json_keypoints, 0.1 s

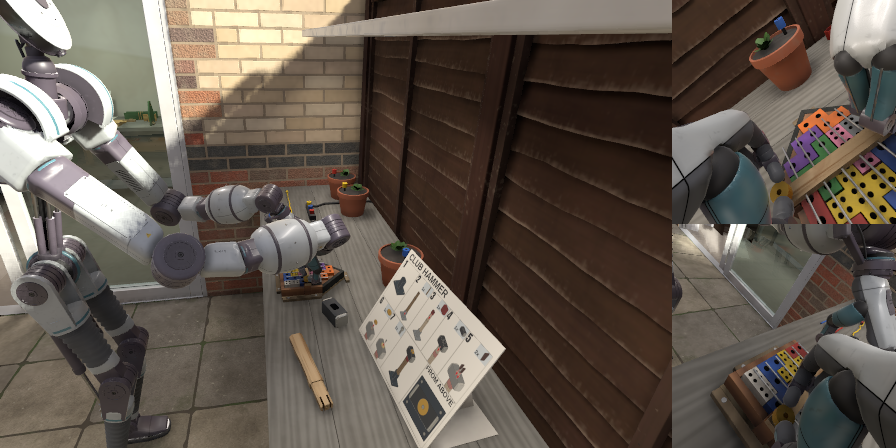R 715 -83 829, 0 0 -100, -38 92 0, 8, tips 24 37 133, 27 76 134, 9 54 89. L 716 89 828, 0 1 -100, -99 11 0, 8, tips 25 -37 132, 27 -77 135, 9 -54 89. Base. Camera 570 -1225 1571, 19 89 -42, 98 -20 2
{"right": {"points": [715.5, -83.3, 949.5, 720.5, -96.2, 829.5, 709.8, -70.5, 829.5], "thumb": [23.9, 36.8, 132.5], "index": [26.6, 76.5, 134.5], "middle": [8.6, 53.6, 89.3]}, "left": {"points": [716.5, 87.3, 948.0, 702.2, 90.5, 828.1, 730.1, 87.5, 828.0], "thumb": [24.8, -37.1, 132.3], "index": [26.8, -76.8, 134.5], "middle": [8.7, -54.4, 89.0]}, "base": [0.0, 0.0, 0.000]}

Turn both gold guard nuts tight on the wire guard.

{"right": {"points": [715.6, -86.2, 950.6, 714.7, -97.5, 830.5, 716.8, -72.8, 830.7], "thumb": [24.5, 39.5, 131.8], "index": [26.7, 74.6, 134.1], "middle": [8.6, 54.0, 86.7]}, "left": {"points": [717.5, 87.7, 949.2, 709.5, 94.3, 829.3, 726.2, 83.4, 829.2], "thumb": [24.8, -42.1, 131.2], "index": [27.6, -71.6, 133.1], "middle": [8.7, -54.4, 85.0]}}
